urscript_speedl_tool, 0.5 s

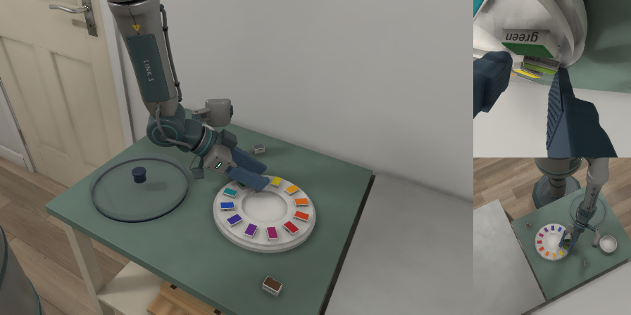R 77 517 635, 82 56 11, -13 -1 99, 38. Base. Camera 1336, 3 60 80, 100 -4 0

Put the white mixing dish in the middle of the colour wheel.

speedl(in_tool([-0.035, 0.016, -0.034, -0.03, 0.01, -0.03]), a=5)
rq_move(154)
set_base([0.000, 0.000, 0.000])
